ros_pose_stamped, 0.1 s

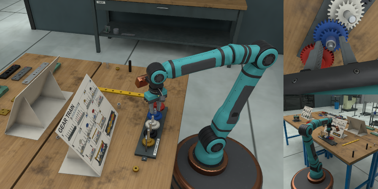R 361 230 955, 0 0 -100, 57 82 0, 34. Base. Camera 13 1190 1818, 32 -73 -60, -91 -40 0
pose: {position: {x: 0.3611, y: 0.2300, z: 0.9553}, orientation: {x: -0.296, y: -0.955, z: 0.000, w: 0.000}}
gripper: {position: 0.0335}
base: {forward: 0.0000, left: 0.0000, turn_left: 0.000}

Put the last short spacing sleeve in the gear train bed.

pose: {position: {x: 0.3610, y: 0.2298, z: 0.9534}, orientation: {x: -0.296, y: -0.955, z: -0.002, w: 0.000}}
base: {forward: 0.0002, left: 0.0000, turn_left: 0.000}
